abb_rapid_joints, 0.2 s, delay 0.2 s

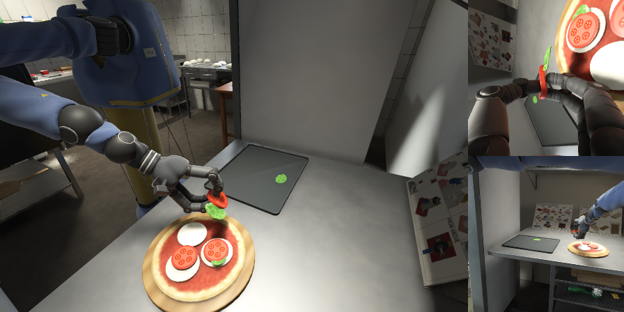R joints 71 93 -92 108 -18 -1 -98, 741 -635 123, 74 25 -62, -58 -21 -78, 3, tips 0 -17 159, 15 9 161, -15 8 161. Torso joints 721. Base. Camera 946 -1018 516, -31 80 -52, 94 33 -4
MoveAbsJ [70.8,92.5,-91.9,108.2,-18.2,-0.9,-97.7], vmax, fine, tool0;
g_MoveTo 2.7;
Set_thumb [0.0,-16.7,158.8];
Set_index [15.2,8.5,161.4];
Set_middle [-15.2,8.5,161.5];
Set_torso [721.2];
Set_base [0.0,0.0,0.0];

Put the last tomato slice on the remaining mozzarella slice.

MoveAbsJ [69.5,93.3,-89.9,100.5,-27.5,12.1,-107.5], vmax, fine, tool0;
g_MoveTo 0.0;
Set_thumb [0.0,-13.5,157.5];
Set_index [15.2,5.1,159.4];
Set_middle [-15.2,5.2,159.4];
